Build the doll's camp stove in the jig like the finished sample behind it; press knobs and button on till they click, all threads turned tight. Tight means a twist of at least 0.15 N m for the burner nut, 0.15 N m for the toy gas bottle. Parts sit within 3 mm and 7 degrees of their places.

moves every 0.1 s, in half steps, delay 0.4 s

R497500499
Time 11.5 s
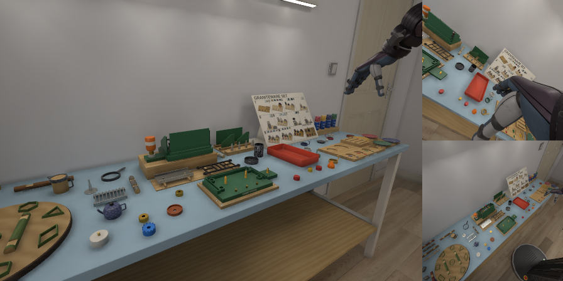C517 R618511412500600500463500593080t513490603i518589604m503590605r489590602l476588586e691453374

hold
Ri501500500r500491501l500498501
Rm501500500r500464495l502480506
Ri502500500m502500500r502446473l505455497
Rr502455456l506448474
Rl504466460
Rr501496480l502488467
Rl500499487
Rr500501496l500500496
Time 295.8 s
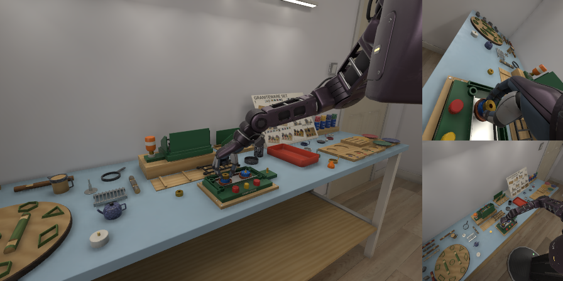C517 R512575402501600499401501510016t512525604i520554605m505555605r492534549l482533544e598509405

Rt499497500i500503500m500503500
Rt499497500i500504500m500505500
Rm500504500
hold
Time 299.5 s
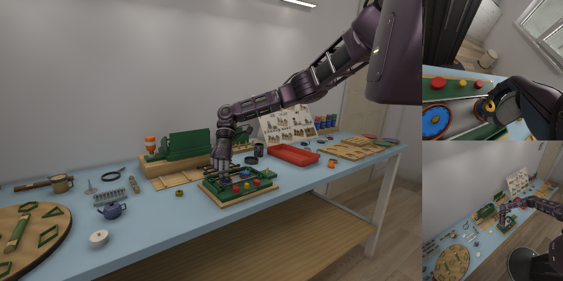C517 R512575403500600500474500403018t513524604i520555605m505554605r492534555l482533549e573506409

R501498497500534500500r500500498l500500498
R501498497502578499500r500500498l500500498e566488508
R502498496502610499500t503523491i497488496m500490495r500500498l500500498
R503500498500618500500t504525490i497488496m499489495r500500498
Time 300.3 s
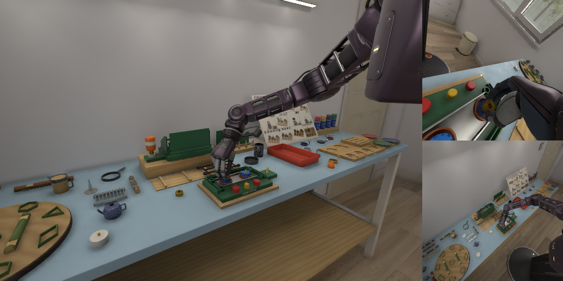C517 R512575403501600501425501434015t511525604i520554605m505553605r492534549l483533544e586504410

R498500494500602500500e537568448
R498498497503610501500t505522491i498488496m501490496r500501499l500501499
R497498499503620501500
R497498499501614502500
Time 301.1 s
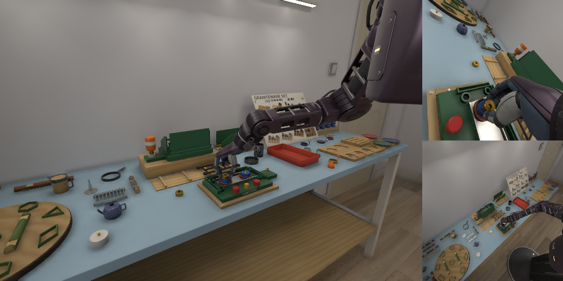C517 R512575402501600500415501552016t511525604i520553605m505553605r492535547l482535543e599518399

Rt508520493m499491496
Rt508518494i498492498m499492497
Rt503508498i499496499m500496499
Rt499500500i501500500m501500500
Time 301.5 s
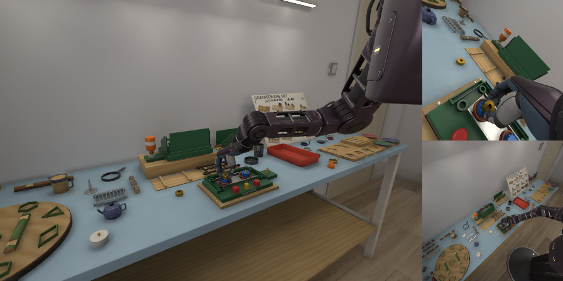C517 R512575403500600500430500571016t510525604i520553605m506553605r492536547l482535543e596525392

Rt499498500i500502500m501503500
Rt500496500i500505500m500505500
Rt501495500i500507500m500508500r500499501l500499502
Rt503495500i500505500m499506500r500498505l500498505
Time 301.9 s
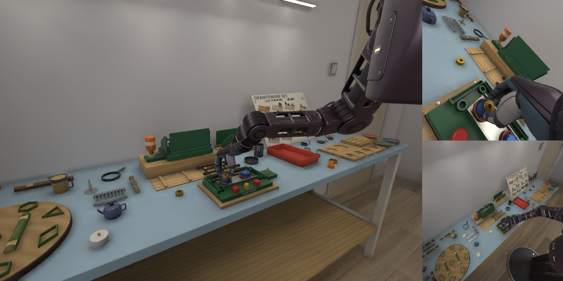C517 R512575403500600500430500571017t510523604i520554605m506553605r492536547l482535543e596525392

Rt502498500m500503500r500499504l500499504
R501500497500498500500r500498504
R501500497500466500500t501501500r500500504l500500501
R501502497500420500500l500500501
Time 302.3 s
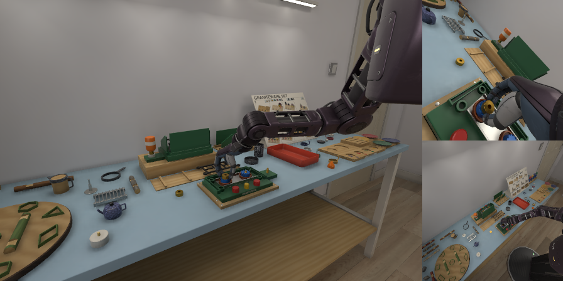C517 R512574403500600500430500571029t511518604i520560605m506560605r492535548l482534545e596525392

R500500500500388500500r500501503l500500501
R502500499500380500500r500500502l501499502
R501498502500388500500m499500500l501499502e477408569
R501496502500398500500
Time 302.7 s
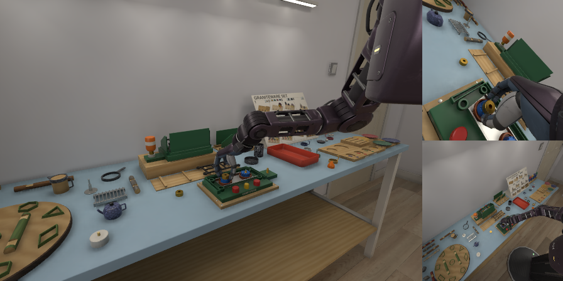C517 R512575402500600500416500555030t512518604i520560605m506561605r492534554l482533547e598521396

R499496506500406500500l500500501
R499498503498404501500
R497498499498398501500
R497496495498388501500t500504500i500495500m500495500
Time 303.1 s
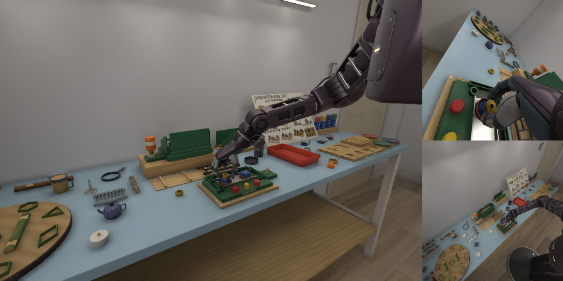C517 R512575402501600500400501493030t513518604i520560605m505561605r492534555l482532549e597509406

R497496495498378501500
R499496496498388501500t500504500i500495500m500495500
R499498498498430501500t500504500i499500500m500495500
Ri500501500
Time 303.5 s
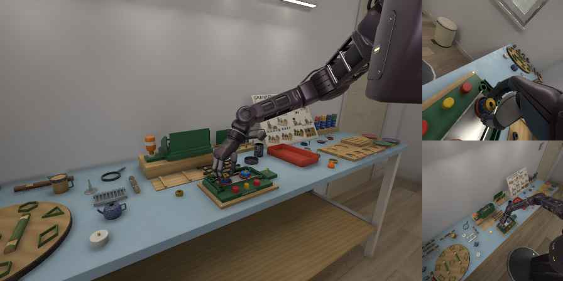C517 R512575403501600501424501435029t513518604i520560605m505561605r492534555l482532550e589504410

R502500499t500501500i500498500m500499500
R501500497502516499500t501511497i499492498m500493497r500500499l500501499
R501500497502560499500t502522492i498487496m500488494r500500497l501500498
R502500499502600499500t503526489i498487495m500486493
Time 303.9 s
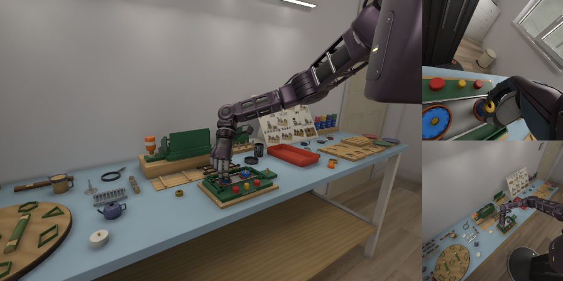C517 R512575403500600499473499404020t513523604i520557605m505555606r492534555l482532550e574507409

R502500499502618499500t502520493i499491497m500490496l501500498e592480510
R500500500501616502500t505521492i498490497m499488495r500500498l501500498
R499498498501608502500t508523491i497489497m499486494r500500498e563486500
R499498496498602501500t510524490i497487496m499486494r500500498l500500498e557516481
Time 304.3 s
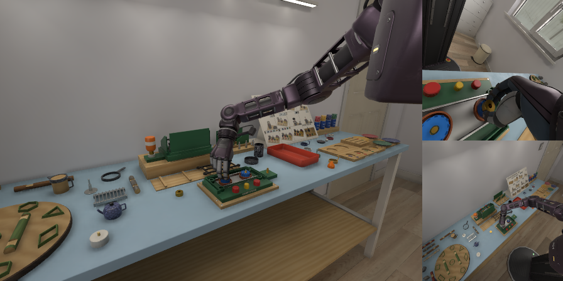C517 R512575403501600500453500412016t511525604i520554605m505554605r492534554l482533549e577507409

R498498494498600501500r500500498l500500498e553552457
R498498494499608503500t513524490r500500498
R498498497501606502500t513522491m500490495r500500498l500500498
R499496498501574502500t516519493i497490496m500492496r500501498l500501499
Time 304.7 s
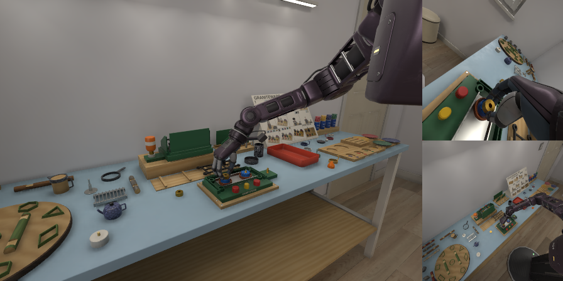C517 R512575403501600501406501465014t506527603i520554605m505554605r492534551l483533546e591503410

R498498494501536502500t516515495i498491497m500497499l500501499
Rt516511497i498493498m500499500
Rt507507498i499494498m501502501r499501499l500501499
Rt507504499i499496499m501503501
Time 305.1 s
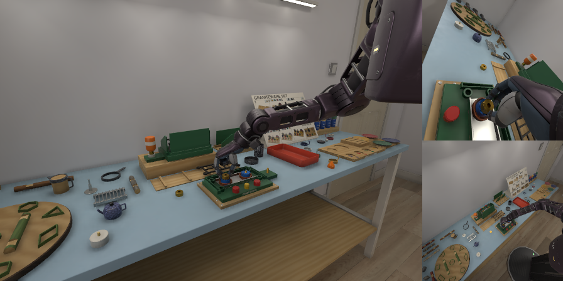C517 R512575403500600499404501528009t505529602i520553605m504549603r492534549l482533544e599514401

R499498496t507501500i499497499m501504501
R503498505t507501500r500501499l500501500
R504498509t507500500i499499499m500503501r500501500l500500501
Rt506496501i500502500m500506501r500500503l501499503
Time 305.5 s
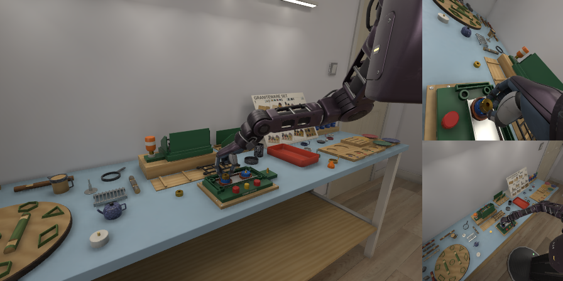C517 R512575404500600500407500537009t506529602i520554605m505547603r492535548l482534543e600517399

Rt504491501i500505500m500509501r500498507l501498506
Rt502491502i501506501r500499504l500499504
Rt501492501m500505501
Rt500497501i500502500r500500502l500500501
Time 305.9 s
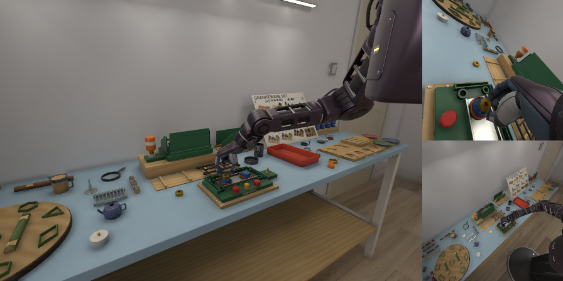C517 R513575405500600500407500536014t510527603i519555605m505552604r491536548l482534544e600516399

Rt500499500r500500502
Rl500500501
Rr500500501l500500501
R501500497500498500500
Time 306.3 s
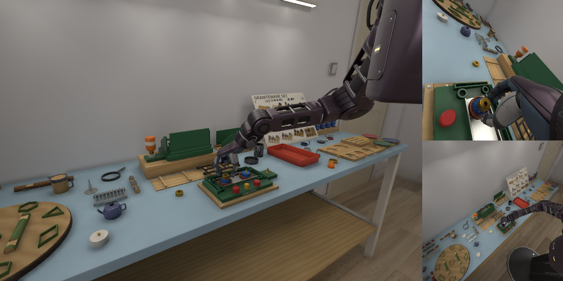C517 R513575405500600500407500536030t512518604i520560606m505560605r492535553l482533548e600516399

R498500494501468497500
R498500489501424497500r500499501
R498500489500396500500
R498498494501394502500
R497498495501400502500
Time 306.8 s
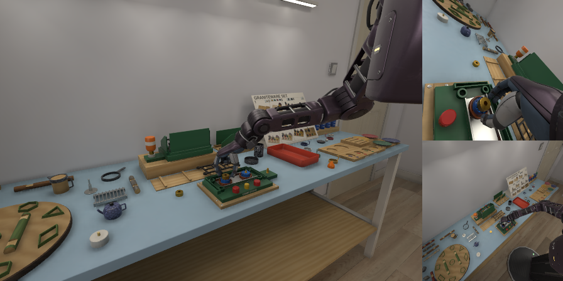C517 R513575404500600500405500531030t512518604i520561605m505560605r492534555l482533549e600515400

R497498495500398500500
R497498495498390501500t500502500i500498500m500497500
R498496497498380501500t500505500i500496500m500495500
R498496497498374501500i500496500m500495500
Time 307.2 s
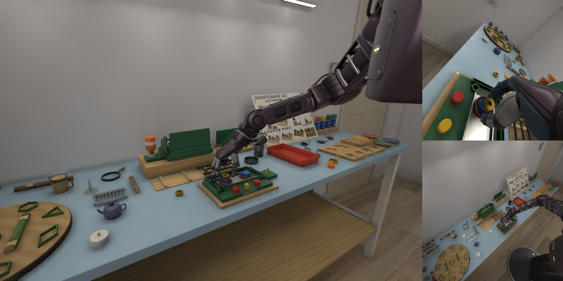C517 R513575403501600501403501475030t512518604i520561605m505560605r492533556l482533549e596507407

R499496496500404500500t500505500i500498500m500499500e417500499
R499498496500448500500t500504500i500501500m500501500
R502498499t500504499i500498500m500497499
R503500498500500500500t501514496i499491498m500491497r500501498l501500499
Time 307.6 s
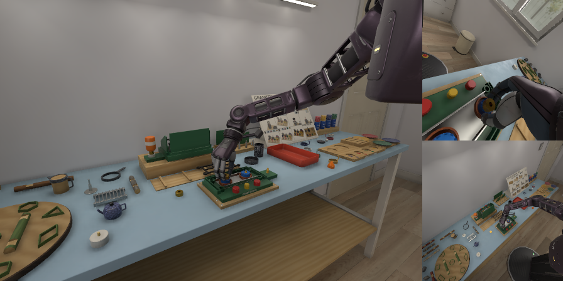C517 R512575403500600500444500417025t513521604i520559605m505558606r492533556l482533549e585507409

R501500497500534500500t503523491i498486496m499486495r500500497l501500498
R501500497502578499500
R501500497502612499500t504523491m499488495r500500498l500500498
R502498499500620500500t506525490i498487496m500487495r500500498l500500498e588478508
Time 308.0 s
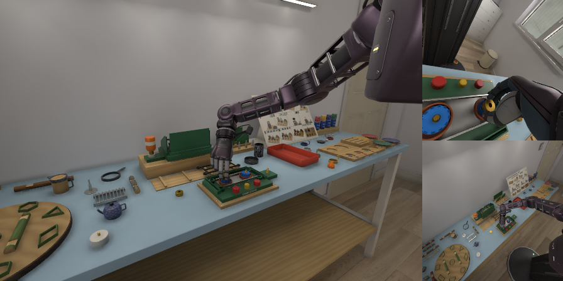C517 R512575403500600500474500403019t512525604i520558605m505557605r492533556l482533549e574507408

R499500498501616502500t510526489m500485494r500500498
R499500496498608501500i498487496r500500498l500500498e562500492
R498498489498602501500t514523490i498485495m500489495r500500498e558542465
R498498487498608501500t509517494i498489497m500492497r500500498l500501498e551584433
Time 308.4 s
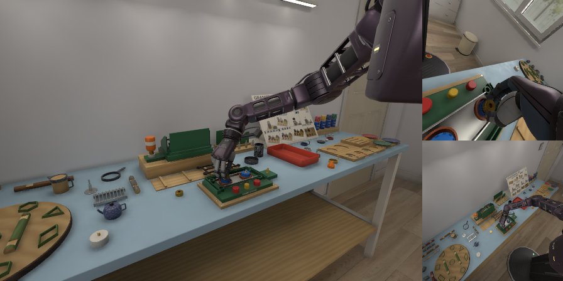C517 R512575403501600501431501428015t507527603i520555605m504554605r492534553l482533547e584507409

R499498488501616502500t510511497i498491498m500497499r500500498e536598418
R502500489501588502500t510504500i499496499m500502501r500501498l500501498
R503500491501546502500t509496503i500499500m500502502
Ri500499500l500501499
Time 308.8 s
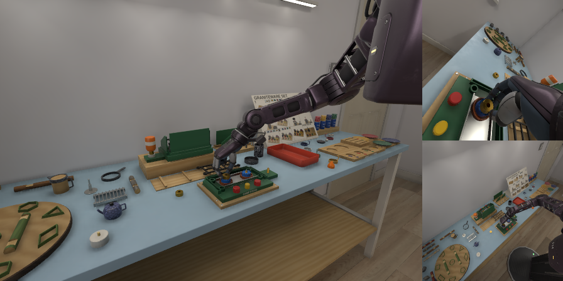C517 R512575404501600500401501488003t504533601i521553605m505545602r492533550l482533545e595507408

Rt509493504i500500501r500502500
Rr500501501l500500502
R504502495t509492504m500499500r500500502l501499503
R505502507t509489504i500502500m500503500r500499503
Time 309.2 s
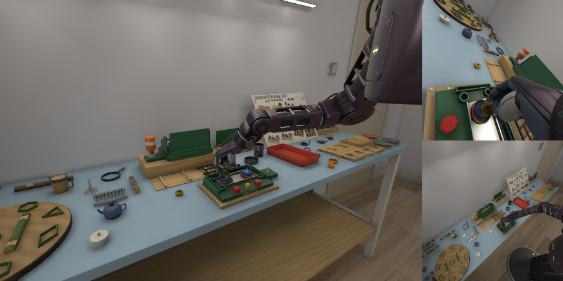C517 R511574404499600500407499536000t504539599i519549604m505547604r492534548l482534543e600520397

R506504513m500504500r500500502l500500501
R506502508t507486504i500505500m501506500r500500503l500500501
Rt505483503i500508500m501509500r500499504l500500501
Rt503482503i500509500m500508500l500499502
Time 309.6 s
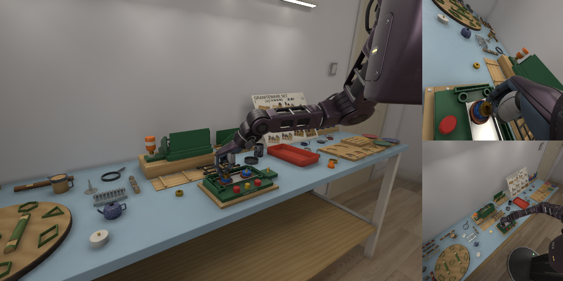C517 R511574405499600500407499536000t505538601i520550605m505549605r492535550l482534545e600519397

Rt504480503
Rt505485502r500500502
Rt502494500l500499503
Rt500501500
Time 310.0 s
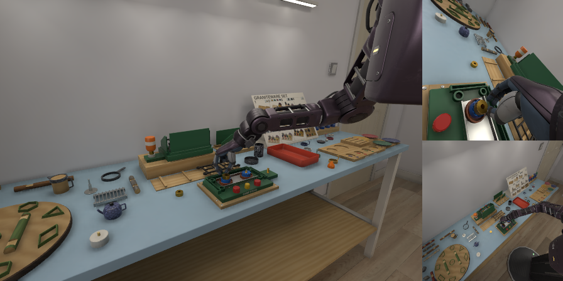C517 R512574406499600500407499536011t509532602i520556605m506556605r492534553l482534546e600519397

Rt499503500
hold
hold
hold
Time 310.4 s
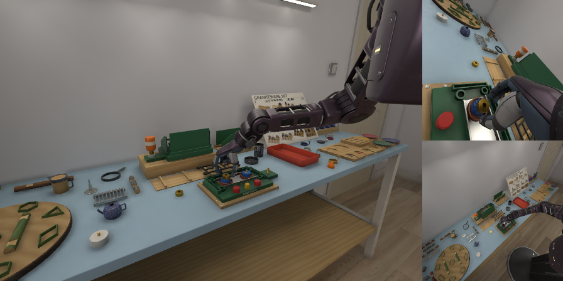C517 R512574406500600500407500536033t514515604i520561605m505560605r492534556l482533549e600519397

R499500496502480499500
R498502487501434497500
R497502485499400498500
R498500489500388500500
R500498493501394502500
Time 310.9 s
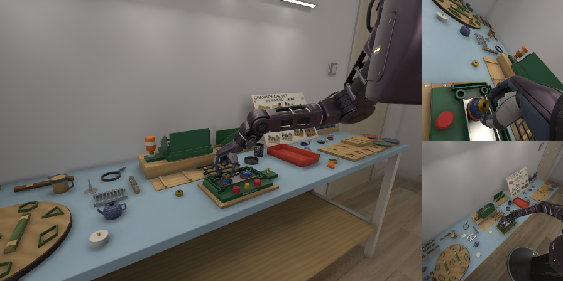C517 R512575406500600500407500536030t513517604i520561605m505560605r492534556l482532550e600519397

R500496493500390500500
R498496494498382501500
R497496495498374501500e406506504
R497498495498374501500e394494504
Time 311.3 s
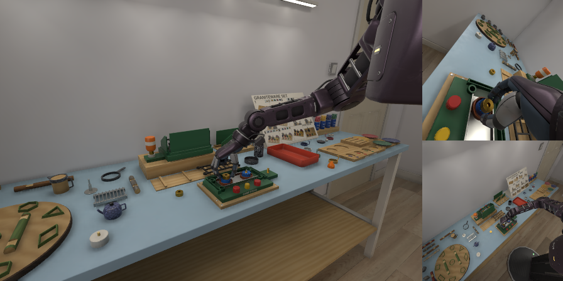C517 R512575404501600500401501485030t513518605i520561605m505560605r492534556l482532550e597510406

R498496497498406501500
R499498498500452500500
hold
hold
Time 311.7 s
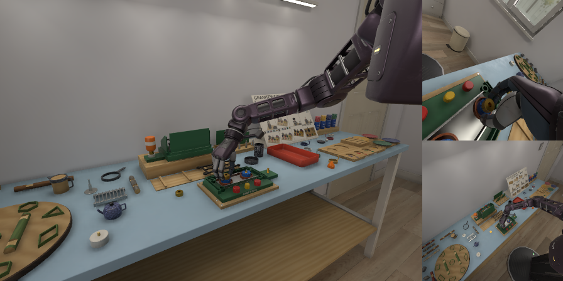C517 R512575403500600500445500416030t513518605i520561605m505560605r492534556l482532550e579508408

hold
hold
R505498497t500504500i500497500m500497500e503490508
R508498494t500512500i500489500m500489500e507486510
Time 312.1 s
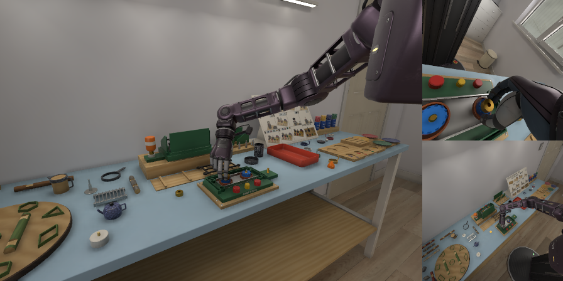C517 R512575403500600500474500404030t513518605i520561605m505560605r492534556l482532550e574508408

R509498496t500512500
Rt500504499i500499500m500499500
Rt502513495i499497498m500496497r500500498l501501498
Rt503524490i498491496m500491494
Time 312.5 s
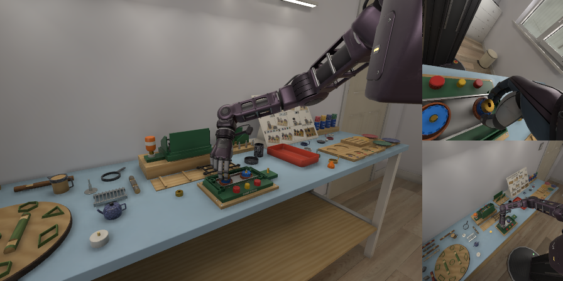C517 R512575403500600500474500404029t513518605i520560605m505560605r492534556l482532550e574507408

Rt504530486i498486494m500486493r500500497
R502498496500502500500t504527488l500500498
R502496496500522500500t504528487i498485495m499484493r500500498l500500498
R504496495500546500500r500500498
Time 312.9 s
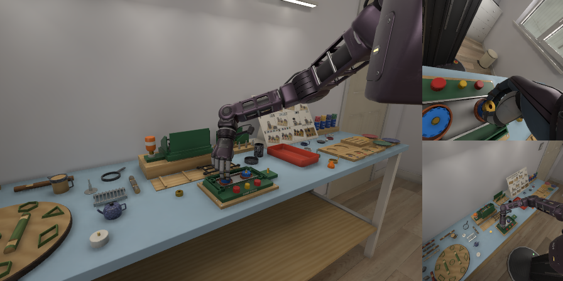C517 R513575403500600500473500404019t512524605i520556605m505555605r492534556l482533550e575506409

R503496493500560500500t505528487r500500498l500500498
R501496494500564500500
R499498496500566500500t510529487r499500498l500500498
R498496497500566500500
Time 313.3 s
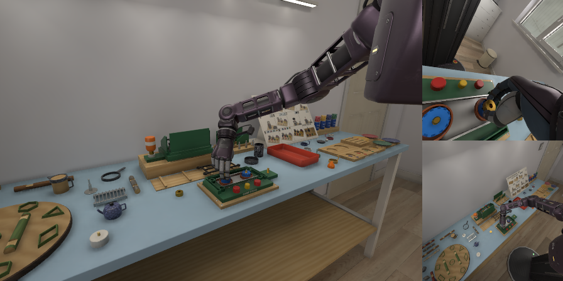C517 R513575403500600500470500405016t512526604i519555604m505555605r492534553l482533547e576506409

R498498497500566500500t515529487i499489496r500500498l500501498
R496498498501566502500
R497498499501568502500i499492497m501482492r500501498
R497498499500566500500
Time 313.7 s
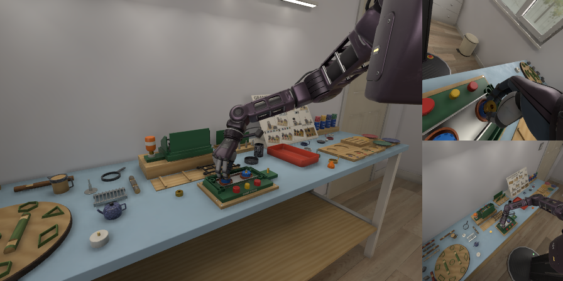C517 R513575402500600500436500424015t505526603i519552604m504555605r492534551l482533545e585505410

R496498498500566500500
R496498501500566500500t504526487i498491497m497478490r500501499l500501499
R498500504500566500500t496514493i499492497m497483493
R502500503500566500500i499490496r500501499
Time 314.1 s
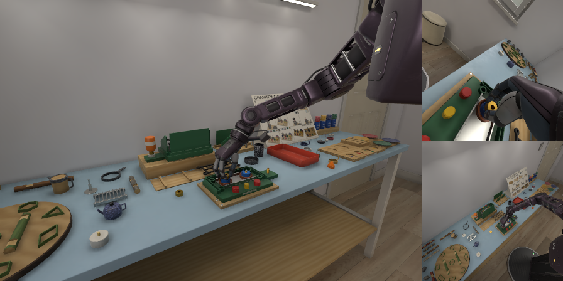C517 R513575402501600500410501457014t510526604i520550604m505557605r492534548l482534543e592503410

R505500504502566499500t497512494i499488496m496486494r500501500
R507500507502564499500t498512493m498484492
R507500507502546499500m499483492
R509502503t498511494i497486494
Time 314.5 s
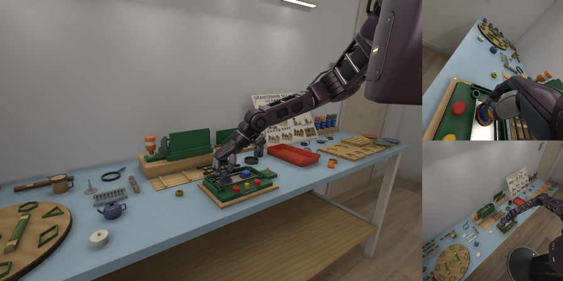C517 R511575400500600499400500502000t519544598i519548604m507551604r492535547l482535543e597507407

Rt498509495i497487495m499484493
Rt498507497i497488496m497486494
Rt497503499i498490496m496488495
R507504495t496498502i498493498m496491497
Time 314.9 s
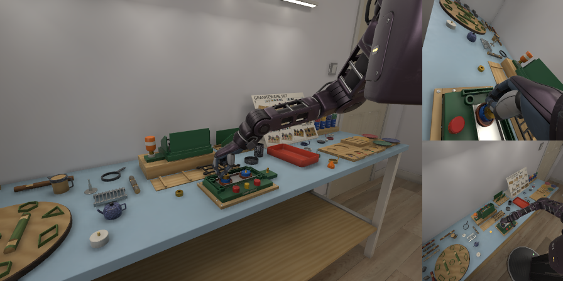C517 R511574401499600499406499533000t518545598i521549605m506551605r492536547l482535542e598513403

R499504491t496494503i499494498m497493497
R495504489t496493503i499496498m498494497l500500501
Rt496486504i500502499m499501498r500500502l500500502
Rt496478504i500509500m500509499r500498507l501498505
Rt497476504i501511500m500511500r500499505
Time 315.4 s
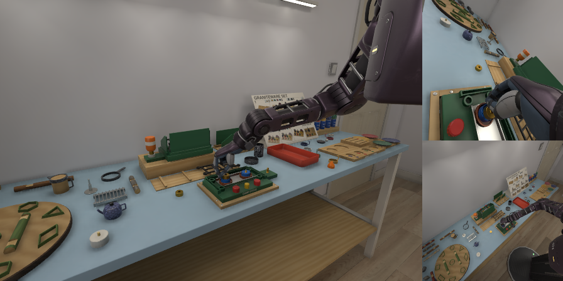C517 R511574401498600499407499536000t517545599i520550605m507551606r492536547l482535542e598513402

Rt497476504i500509501l500499503
Rt498484502r500500502
Rt499495500l500500501
Rt500501500l500500501
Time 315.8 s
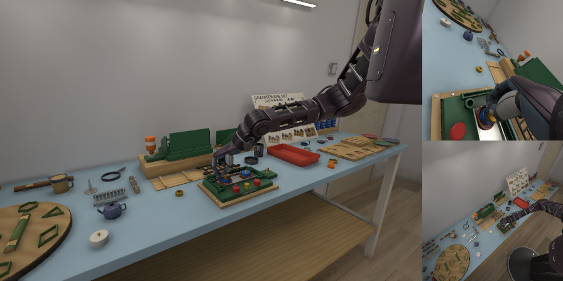C517 R510574400499600499407499536001t516538601i520552605m506552604r492535549l482535545e597515402

Rt500504500r500500502l500500501
Rl500500501
Rl501499502
hold
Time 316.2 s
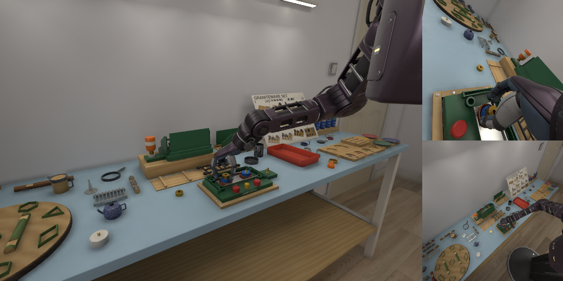C517 R510574400500600500407500536033t512514605i520561606m506560605r492534554l482533548e597515402

R502500499502478499500
R506502501501442497500
R509500506499412498500e486422553
R510498510498406501500e472412558
R509498513499414503500e461420549
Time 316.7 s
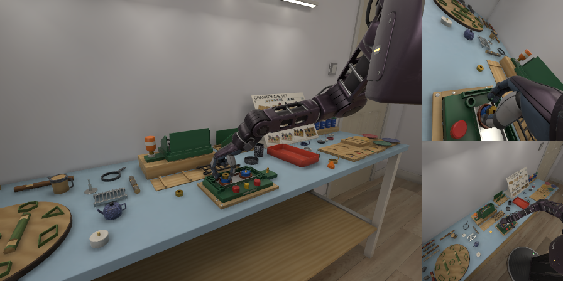C517 R510574400500600500407500536030t512518605i520561606m506560605r492534556l482533550e597515402

R509498513501420502500e458450531
R504498509502416499500
R501498502500404500500
R497496495498394501500
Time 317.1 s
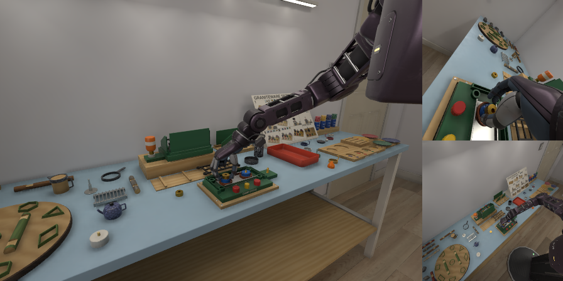C517 R512575401501600500401501484030t512518605i520561606m506560605r492534556l483533550e594504409

R498496494498384501500
R498496494498392501500
R498498497500428500500
hold
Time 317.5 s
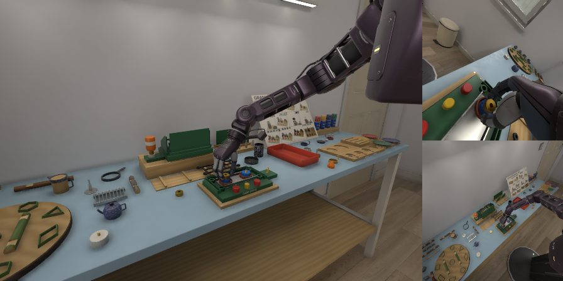C517 R513575403501600501425501434030t512518605i520561606m506560605r492534556l483533550e587499413

R502500499
hold
hold
hold
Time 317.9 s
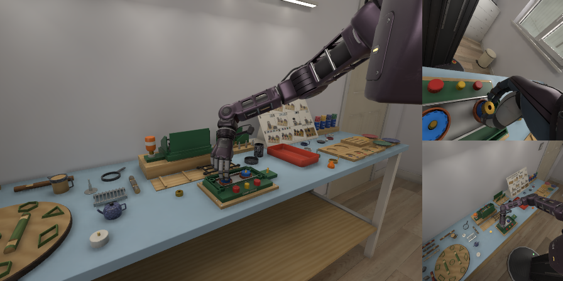C517 R512575403500600500473500404030t512518605i520561606m506560605r492534556l483533550e574502411

R502500499t500504500i500496500m499497501
R504500499t500512500i500488500m499489501
Rt500506500i500494500m500495500
R502498499t501511497i499494498m500495498r500500499l500500499
Rt503521492i498493497m500490495r500500497l500500498
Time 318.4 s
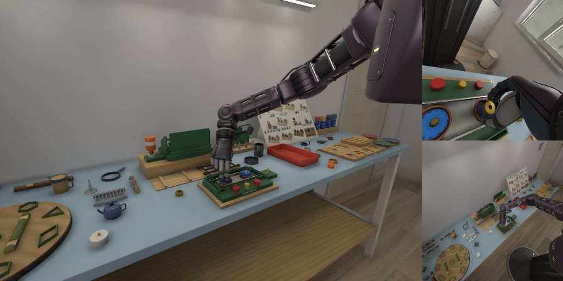C517 R512575403500600500474500403030t512518605i520561606m506560605r492534556l483533550e573503411

Rt504531485i498487494m499485492
Ri498487495m499484492l501500498
R499498496500504500500t504530486i498486495m499482492r500500498l501500498
R499498496500524500500r500500498
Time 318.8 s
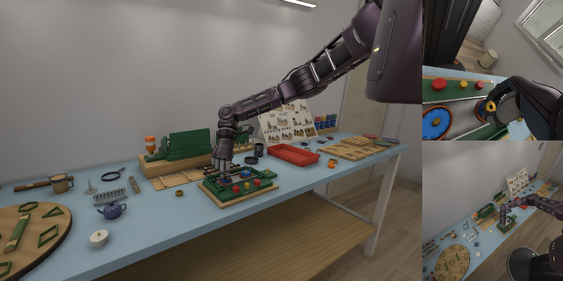C517 R513575403500600500474500403017t512525604i520553605m505556606r492534555l482533549e573502411

R499496496500548500500r500500498l500500498e539490507
R501496497500562500500
R501498497500566500500m500483492r499500498l500500498
R501498497501568502500
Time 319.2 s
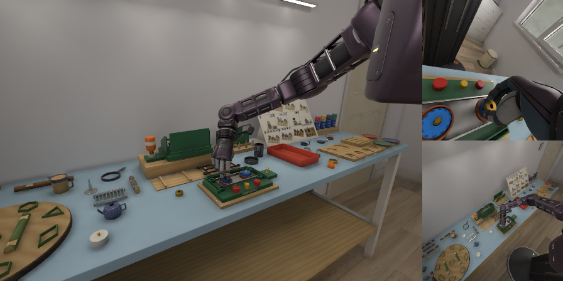C517 R513575403500600500472500404015t512526604i520552604m505556605r492534552l483533547e573503411

R499498498501568502500t511529487i497489496r500500498l500501498
R498498497501568502500t514529486m499481491r500501498
R496498501500568500500t517529486
R494498502500570500500t510528487i498493497m498480491l500501499
